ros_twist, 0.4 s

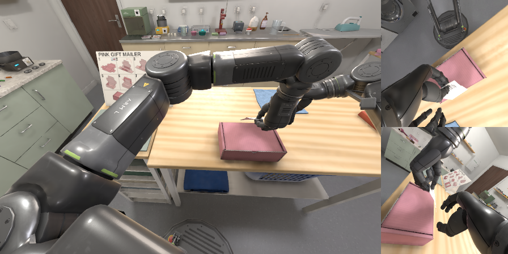R 588 -111 1015, -4 35 -94, -9 93 35, 34, tips 15 22 124, 24 71 125, 6 71 125, -10 40 66, -22 39 60. L 509 -45 1027, 62 24 -74, 69 27 67, 0, tips 17 -46 122, 24 -55 125, 8 -55 124, -11 -43 56, -22 -42 51. Base. Head 24 44. Camera 98 32 1358, 61 29 -73, 41 -91 -3

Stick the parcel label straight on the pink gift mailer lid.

right_twist: {linear: {x: 0.001, y: 0.000, z: 0.000}, angular: {x: 0.00, y: 0.00, z: 0.00}}
right_gripper: {position: 0.034}
right_thumb: {thumb_x: 0.000, thumb_y: 0.000, thumb_z: 0.000}
right_index: {index_x: 0.000, index_y: 0.000, index_z: 0.000}
right_middle: {middle_x: 0.000, middle_y: 0.000, middle_z: 0.000}
right_ring: {ring_x: 0.000, ring_y: 0.000, ring_z: 0.000}
right_little: {little_x: 0.000, little_y: 0.000, little_z: 0.000}
left_twist: {linear: {x: 0.001, y: 0.000, z: 0.000}, angular: {x: 0.00, y: 0.00, z: -0.01}}
left_gripper: {position: 0.000}
left_thumb: {thumb_x: 0.000, thumb_y: 0.000, thumb_z: 0.000}
left_index: {index_x: 0.000, index_y: 0.000, index_z: 0.000}
left_middle: {middle_x: 0.000, middle_y: 0.000, middle_z: 0.000}
left_ring: {ring_x: 0.000, ring_y: 0.000, ring_z: 0.000}
left_little: {little_x: 0.000, little_y: 0.000, little_z: 0.000}
cmd_vel: {linear: {x: 0.000, y: 0.000}, angular: {z: 0.000}}
head: {pan: 0.00, tilt: 0.00}
